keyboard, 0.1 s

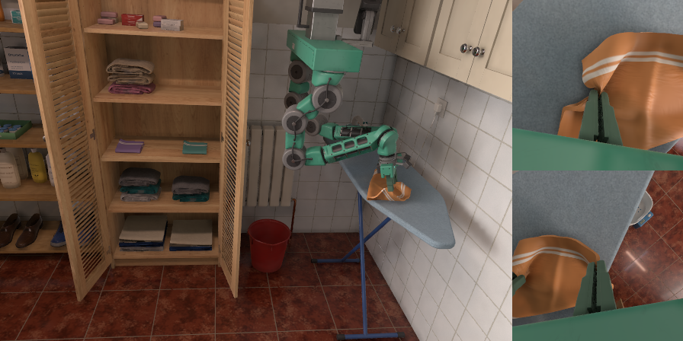R 621 758 1397, 27 95 -13, -42 0 -91, 2. L 705 810 1567, 29 92 -25, -81 10 -58, 3. Base. Camera 1705, 3 44 90, 100 -6 0

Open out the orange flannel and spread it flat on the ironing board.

R> a1 x2 L> a3 f2 i1 j1 x3
